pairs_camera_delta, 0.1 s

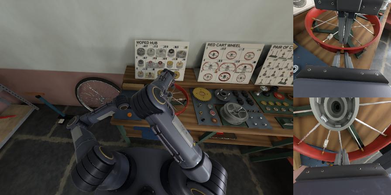R 58 29 735, -27 69 67, 42 71 -56, 2. L 14 60 738, 68 15 72, 43 71 -56, 13. Base. Head 5 52. Camera 679, 0 -61 -79

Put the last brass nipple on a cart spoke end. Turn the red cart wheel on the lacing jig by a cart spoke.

R: position x=-2 y=+0 z=+0 rotation rx=+0.0 ry=-0.1 rz=+0.1 grip=-2 | L: position x=+1 y=-6 z=-13 rotation rx=+0.0 ry=-0.1 rz=+0.0 grip=+1 | base forward=+0 left=+0 turn_left=+0.0
